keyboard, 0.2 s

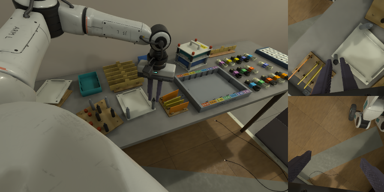R 421 284 -149, 0 100 0, -77 0 64, 128. L 43 423 400, -1 100 0, -96 -1 26, 21. Base. Head 40 46. Camera 503, 0 72 70, 100 0 0

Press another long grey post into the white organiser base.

L> a8 r20
